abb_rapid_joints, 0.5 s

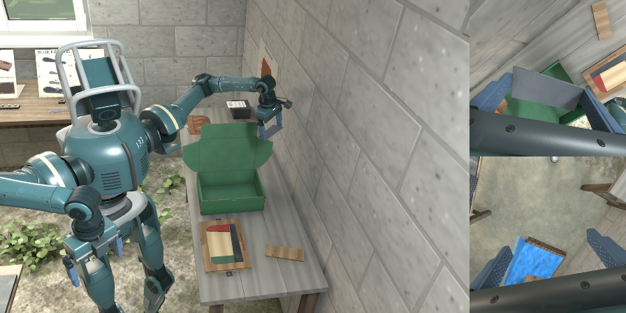R joints -20 132 35 108 -50 85 -143, 387 -285 1248, 0 0 -100, 0 100 0, 110. L joints 77 112 -59 104 -88 98 -6, 270 598 1193, 15 15 -98, 3 -99 -15, 100. Torso joints 494. Base. Camera 1019 -574 2064, -50 63 -59, 75 65 6
T_ROB_R: MoveAbsJ [-19.8,131.9,35.1,108.4,-50.4,85.5,-143.1], vmax, fine, tool0;
T_ROB_R: g_MoveTo 110.0;
T_ROB_L: MoveAbsJ [77.3,111.8,-58.5,104.2,-88.4,97.9,-5.6], vmax, fine, tool0;
T_ROB_L: g_MoveTo 99.6;
Set_torso [494.4];
Set_base [0.0,0.0,0.0];

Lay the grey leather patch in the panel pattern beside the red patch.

T_ROB_R: MoveAbsJ [-19.8,131.9,35.0,108.4,-50.4,85.4,-143.1], vmax, fine, tool0;
T_ROB_L: MoveAbsJ [80.7,116.3,-70.7,115.9,-81.5,87.8,-39.7], vmax, fine, tool0;
T_ROB_L: g_MoveTo 94.7;
Set_base [-0.1,0.1,0.0];
